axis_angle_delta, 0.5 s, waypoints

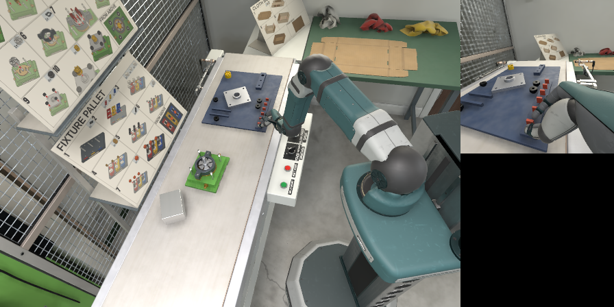R 280 -598 32, 65 -33 -69, -45 -89 0, 6, tips 15 32 125, 15 62 126, 6 44 74. Base. Camera 425 347 1077, 1 -61 -79, -98 13 -12

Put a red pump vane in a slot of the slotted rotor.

position: 0.0 0.0 0.0; rotation: 0.34 0.92 -0.21 0.8; gripper: 0.0; thumb: 0.0 1.0 0.0; index: 0.2 -1.1 0.0; middle: 0.0 0.0 0.0
base: 0.1 0.0 0.0
